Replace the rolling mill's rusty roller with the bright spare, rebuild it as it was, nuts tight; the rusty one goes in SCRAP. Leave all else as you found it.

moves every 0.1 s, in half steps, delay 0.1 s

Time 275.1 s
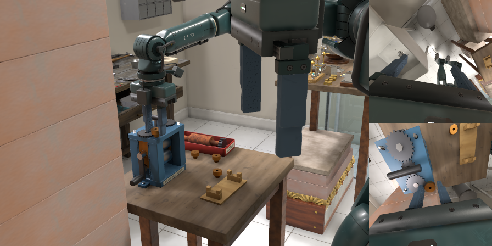C521 R476606507500600500588500452033e534541554 L517544348500600500488500599110e591494339

R500500500500392500500
R500500500500394500500
R500500500500392500500
R500500500500392500500
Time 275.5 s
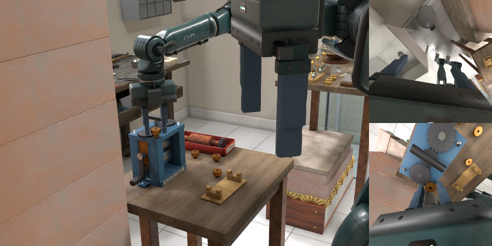C521 R476606507500600500595500532033e534540554 L517544348500600500488500599110e591494339

R500500500500392500500
R500500502500394500500e500494502
R498500502500394500500
R498500500500392500500
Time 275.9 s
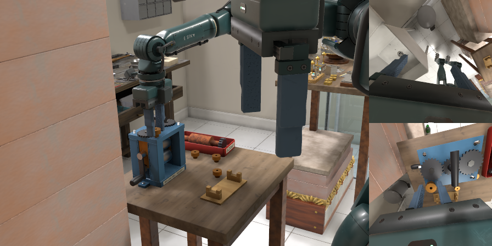C521 R476606507500600500541500591033e534540554 L517544348500600500488500599110e591494339

R500500498500394500500
R500500500500400500500
R500500500500438500500
R500500500500478500500
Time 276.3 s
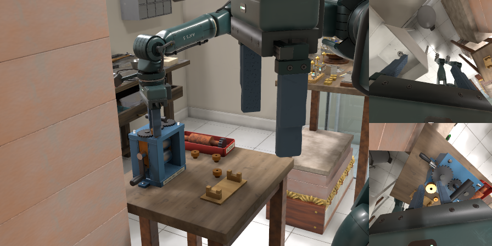C521 R476606507500600500464500593033e534541554 L517544348500600500488500599110e591494339

hold
hold
R500500500500500500467
hold
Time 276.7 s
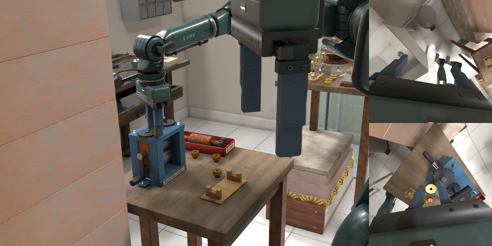C521 R476606507500600500455500589032e534541554 L517544348500600500488500599110e591494339

hold
hold
R500500500500508500500
R500500500500546500500
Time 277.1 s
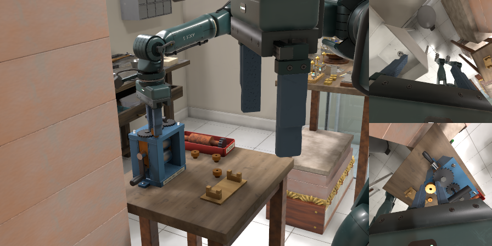C521 R476606508500600500455500589025e534541554 L517544348500600500488500599110e591494339

R500500498500588500500
R500500498500604500500e500494500
R500500498500606500500
R500500498500606500500
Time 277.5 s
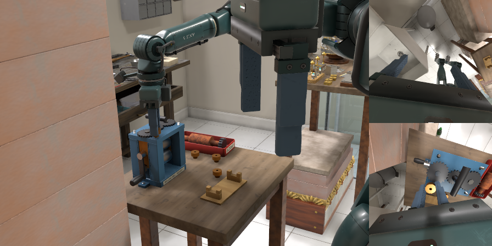C521 R476606508500600500518500598025e534541554 L517544348500600500488500599110e591494339

R501500496500606500500
R501500496498606500500
R501500496498608500500
R501500494500608500500e498494500
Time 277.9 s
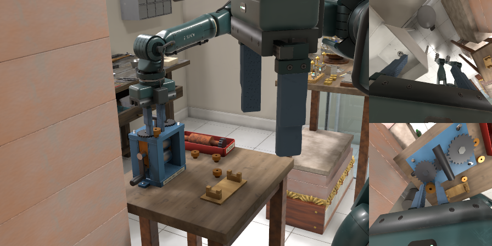C521 R476606508500600500578500563025e535541554 L517544348500600500488500599110e591494339

R499500494500606500500
R499500494498608500500
R499500494498606500500
R497500493498606500500
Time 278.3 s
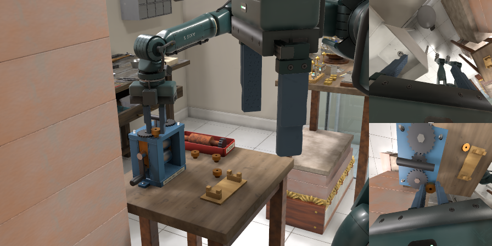C521 R477606508500600501597500474025e535540554 L517544348500600500488500599110e591494339

R497500493498606502500
R495500495498608502500e498494498 Le500500500
R495500495498608502500
R495500495500608502500
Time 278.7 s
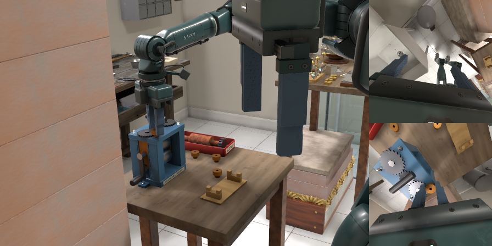C521 R477606508501600500547500412025e535540554 L517544348500600500488500599110e591494339

R495500495500606502500
R494500497500608502500
R494500497500606502500
R494500497500608502500e498496500
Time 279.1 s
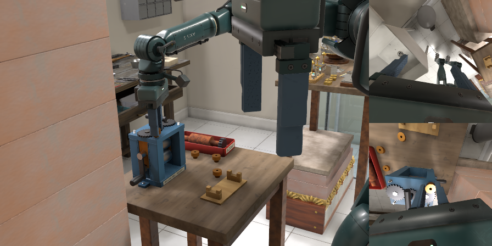C521 R477606508501600500477500403025e534540554 L517544348500600500488500599110e591494339

R494500499500608502500 Le498504498
R494500499500608502500
R494500499500608500500e499496496
R496500499500608500500
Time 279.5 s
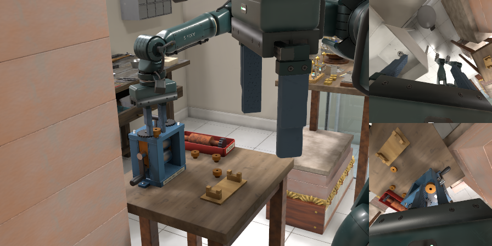C521 R477606507501600500409500459025e534540554 L517544347500600500488500599110e591494339

R496500501502608500500
R498500502500608500500
R498500500500600500500
R498500500500562500500
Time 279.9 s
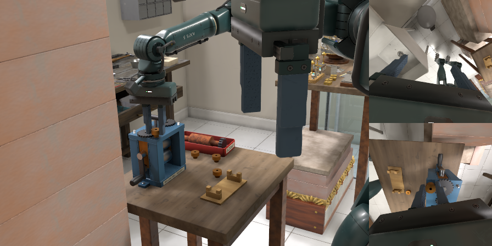C521 R476606507500600500408500538025e534539554 L517544347500600500488500599110e591494339

R498500500500522500500
hold
hold
R500500500500500500510
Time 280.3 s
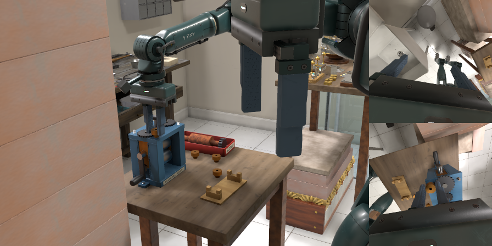C521 R476606507500600500416500555025e534539554 L517544348500600500488500599110e591494339

R500500500500500500508
hold
hold
R500500500500492500500
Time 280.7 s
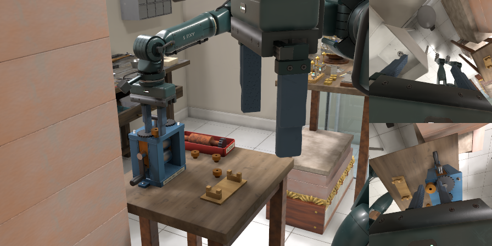C521 R476606507500600500416500555033e534539554 L517544348500600500488500599110e591494339

R500500500500454500500
R500502500500414500500e500494498
R500502500500396500500
R500500500500394500500
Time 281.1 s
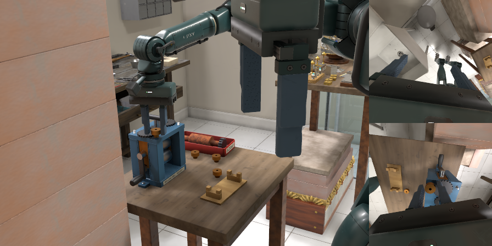C521 R476606507500600500401500513033e534539554 L517544348500600500488500599110e591494339

R500500500500394500500
R500500500500392502500
R500500500500394502500
R500500500500394500500
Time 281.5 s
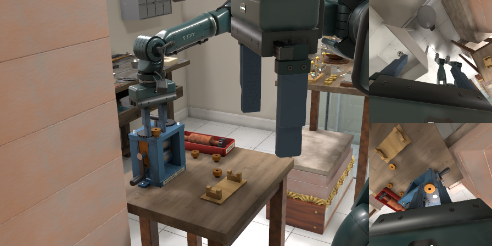C521 R476606507500600500423500437033e534539554 L517544348500600500488500599110e591494339

R500500502502392500500
R500500500500390500500
R500500500500392500500e500496502
R500500500500394500500
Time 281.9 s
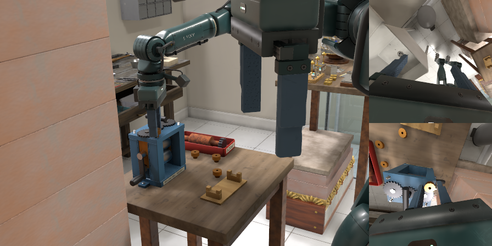C521 R476606507500600500494500400033e534540554 L517544348500600500488500599110e591494339

R500500500500394500500
R500500500500392500500
R500500500500392500500
R500500500500394500500
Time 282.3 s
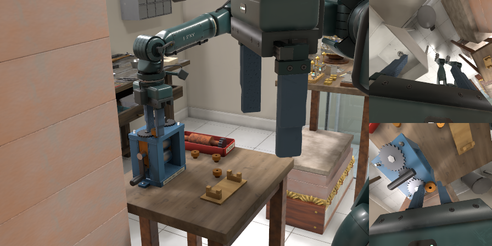C521 R476606507500600500569500428033e534540554 L517544348500600500488500599110e591494339

R500500500500394500500
R500500500500394500500e500496502
R500500500500392500500
R500500500500394500500
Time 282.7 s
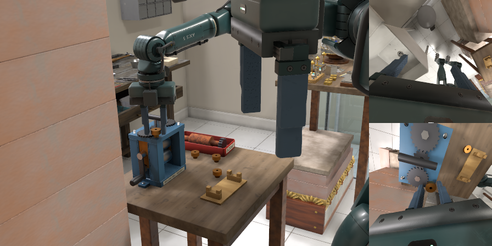C521 R476606508500600500600500502033e534540554 L517544348500600500488500599110e591494339

R500500500500392500500
R500500500500392500500
R500500500500394500500
R500500500500392500500
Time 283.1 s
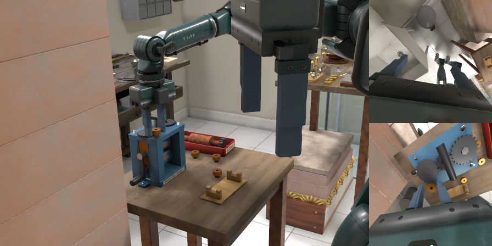C521 R476606507500600500567500574033e534541554 L517544348500600500488500599110e591494339

R500500500500394500500e498492500
R500500500500394500500
R500500500500394500500
R500500500500400500500
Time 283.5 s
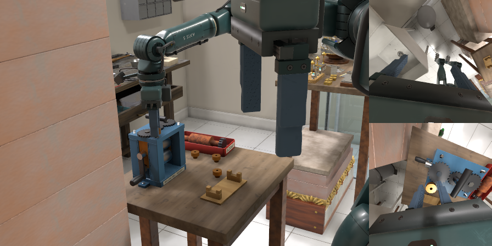C521 R476606507500600500491500600033e534540554 L517544348500600500488500599110e591494339

R500500500500436500500
hold
hold
hold
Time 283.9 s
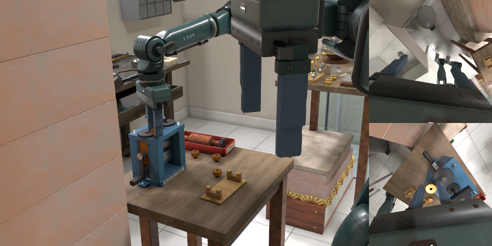C521 R476606507500600500455500589033e534541554 L517544348500600500488500599110e591494339

R500500500500500500467
hold
hold
hold
hold
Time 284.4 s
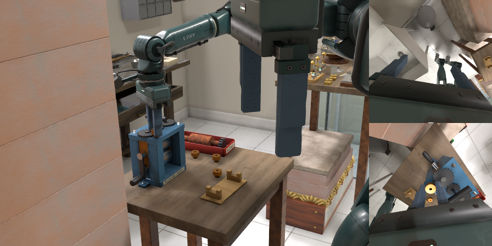C521 R476606508500600500455500589025e534541554 L517544348500600500488500599110e591494339

hold
R500500500500524500500
R500500500500568500500
R500500498500598500500
R500500498500608500500
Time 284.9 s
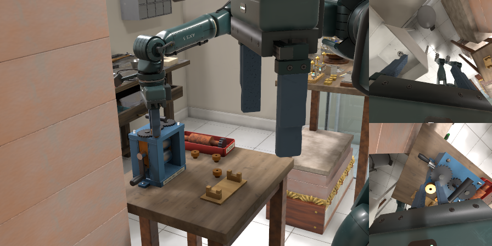C521 R476606508500600500487500599025e534541554 L517544348500600500488500599110e591494339

R500500498500608500500
R500500498500606500500e498492500
R501500496500606500500
R501500496498606500500
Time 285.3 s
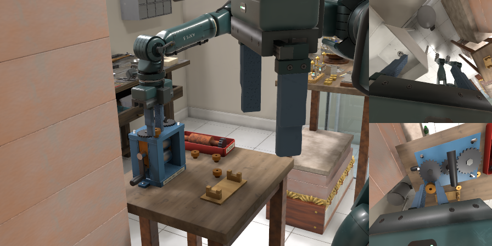C521 R476606508500600500564500577025e534540554 L517544348500600500488500599110e591494339

R501500496498608500500
R499500494498608500500
R499500494498606500500
R499500494498606500500
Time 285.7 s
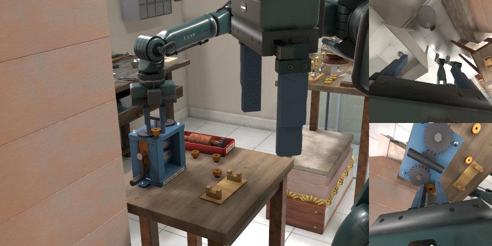C521 R476606508500600500600500505025e535540554 L517544348500600500488500599110e591494339

R497500493498608500500
R497500493498608500500e496494497
R497500493498606500500
R495500495498606500500
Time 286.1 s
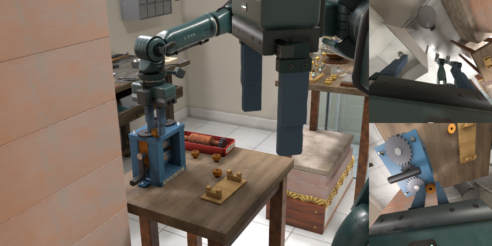C521 R477606508500600500572500430025e535540554 L517543348500600500488500599110e591494339

R495500495498608502500
R495500495500608502500
R494500497500608502500
R494500497500606502500e498494498 Le502500500
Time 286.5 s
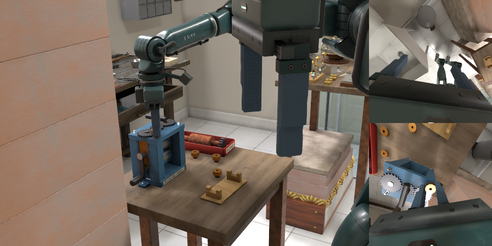C521 R477606508501600500508500400025e535540554 L517544348500600500488500599110e591494339

R494500497500606502500
R494500499500606502500
R494500499500610502500
R494500499500608500500
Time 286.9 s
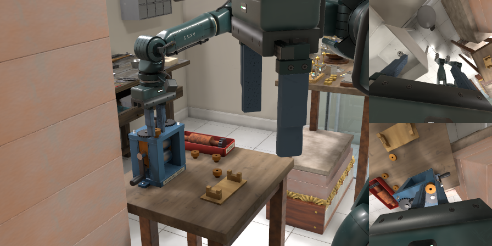C521 R477606507501600500426500433025e534540554 L517544348500600500488500599110e591494339

R496500499500608500500
R496500499500606500500e498492498 Le502500500
R496500501500606500500
R498500502500608500500
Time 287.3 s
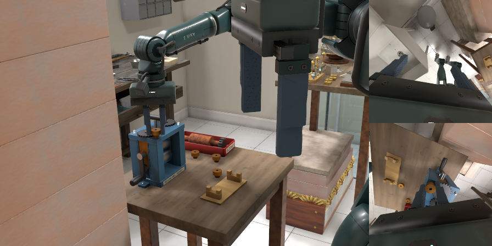C521 R476606507500600500400500509025e534539554 L517544348500600500488500599110e591494339

R498500500500584500500
R498500500500540500500
R500500500500510500500
hold
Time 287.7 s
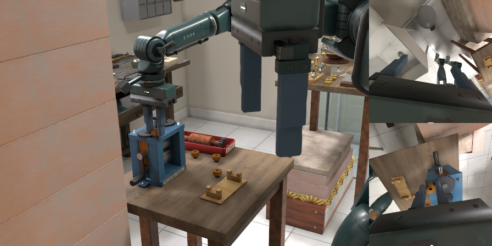C521 R476606507500600500416500554025e534539554 L517544348500600500488500599110e591494339

hold
R500500500500500500510
R500500500500500500508
hold
hold
